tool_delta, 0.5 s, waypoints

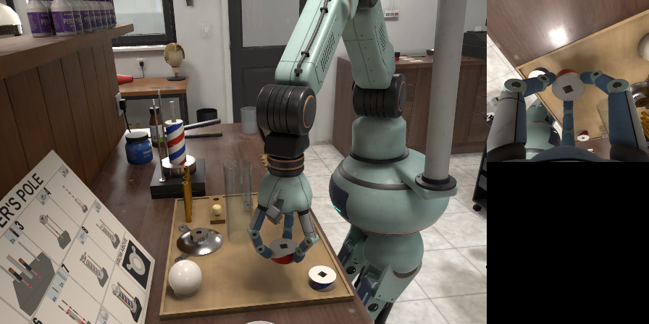R 59 401 560, -1 100 -2, -69 1 72, 44, tips 0 -30 146, 26 15 146, -25 16 146. Base. Camera 494, -1 39 92, 100 3 0

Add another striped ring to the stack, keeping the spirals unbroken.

R486561396499499534486t500513495i484491493m516490493 B501500500
